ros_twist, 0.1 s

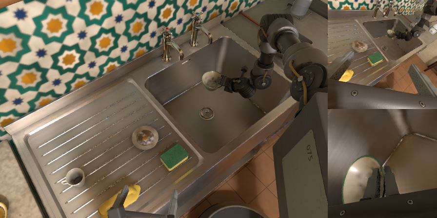R 230 -706 821, 42 -68 -60, -89 -16 -44, 10. L 461 32 1229, -7 -88 -46, -99 0 16, 110. Camera 403 199 1851, 8 -55 -83, -99 -14 0

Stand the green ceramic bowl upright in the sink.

right_twist: {linear: {x: -0.085, y: -0.109, z: -0.190}, angular: {x: -0.02, y: 0.00, z: -0.42}}
right_gripper: {position: 0.000}
left_twist: {linear: {x: 0.000, y: 0.000, z: 0.000}, angular: {x: 0.00, y: 0.00, z: 0.00}}
left_gripper: {position: 0.110}
